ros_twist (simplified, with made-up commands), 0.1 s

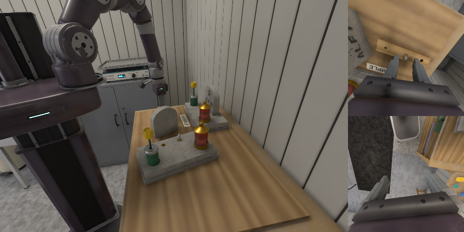R 345 -56 348, 0 0 -100, 0 100 0, 94. L -114 520 90, 0 -1 -100, -98 18 -1, 38. Base. Camera 635 205 460, -78 41 -48, 50 87 -7

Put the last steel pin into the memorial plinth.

right_twist: {linear: {x: 0.000, y: 0.000, z: 0.000}, angular: {x: 0.00, y: 0.00, z: 0.00}}
right_gripper: {position: 0.094}
left_twist: {linear: {x: 0.004, y: 0.002, z: -0.024}, angular: {x: 0.00, y: 0.00, z: 0.00}}
left_gripper: {position: 0.038}
cmd_vel: {linear: {x: 0.000, y: 0.000}, angular: {z: 0.00}}
